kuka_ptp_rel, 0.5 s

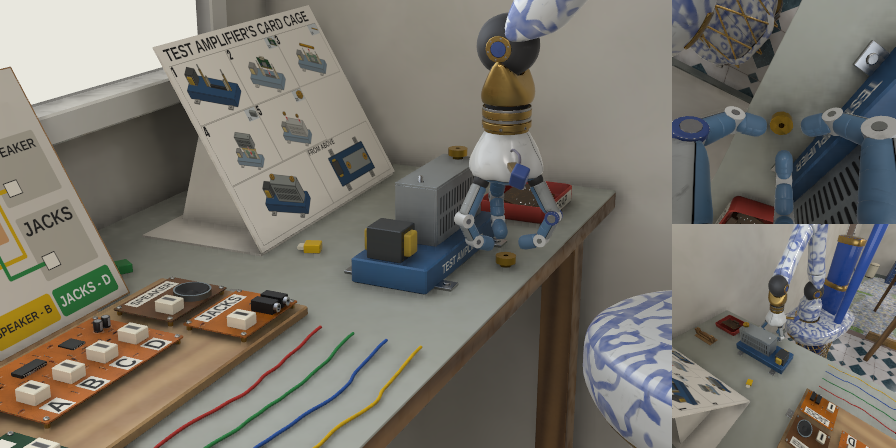R joints 26 9 40 132 -9 42 1, 371 61 28, -1 -1 -100, 95 33 -1, 37, tips 0 -27 132, 23 13 132, -23 13 132. Torso joints 407. Camera -461 1105 503, 70 -64 -32, -68 -73 -2

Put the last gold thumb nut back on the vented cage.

PTP_REL {A1 0.87, A2 4.21, A3 1.74, A4 1.68, A5 -6.01, A6 -4.54, A7 5.66}
